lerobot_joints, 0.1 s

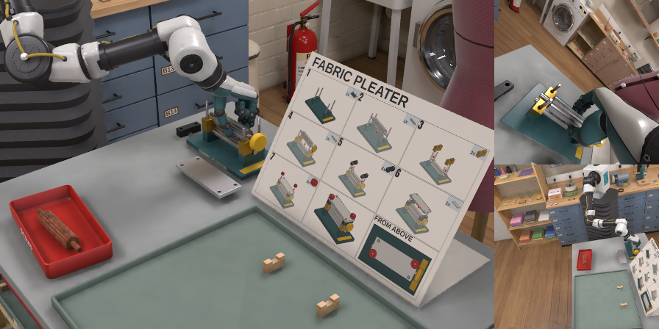R joints 11 35 94 51 -71 -36, 488 -384 70, 6 -9 -99, 82 58 0, 20, tips 15 29 124, 24 64 125, 7 65 125, -10 42 56, -22 41 51. Torso joints 457. Base. Camera 434 -1702 786, 5 85 -52, 100 -6 0
{"j1.pos": 11.4, "j2.pos": 35.2, "j3.pos": 94.1, "j4.pos": 51.3, "j5.pos": -70.7, "j6.pos": -35.5, "grip.pos": 21, "thumb_x.pos": 15.4, "thumb_y.pos": 29.2, "thumb_z.pos": 123.9, "index_x.pos": 23.7, "index_y.pos": 64.2, "index_z.pos": 125.3, "middle_x.pos": 7.0, "middle_y.pos": 64.9, "middle_z.pos": 125.2, "ring_x.pos": -10.0, "ring_y.pos": 42.0, "ring_z.pos": 56.1, "little_x.pos": -21.7, "little_y.pos": 41.1, "little_z.pos": 50.8, "t1.pos": 456.9, "forward.pos": 0.0, "left.pos": 0.0, "turn_left.pos": 0.0}

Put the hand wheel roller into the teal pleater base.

{"j1.pos": 11.3, "j2.pos": 35.2, "j3.pos": 94.1, "j4.pos": 51.0, "j5.pos": -70.5, "j6.pos": -35.3, "grip.pos": 6, "thumb_x.pos": 15.9, "thumb_y.pos": 43.3, "thumb_z.pos": 119.4, "index_x.pos": 23.2, "index_y.pos": 57.2, "index_z.pos": 123.3, "middle_x.pos": 6.0, "middle_y.pos": 57.4, "middle_z.pos": 122.7, "ring_x.pos": -10.1, "ring_y.pos": 42.2, "ring_z.pos": 56.0, "little_x.pos": -21.5, "little_y.pos": 41.6, "little_z.pos": 50.8, "t1.pos": 457.0, "forward.pos": 0.0, "left.pos": 0.0, "turn_left.pos": 0.0}
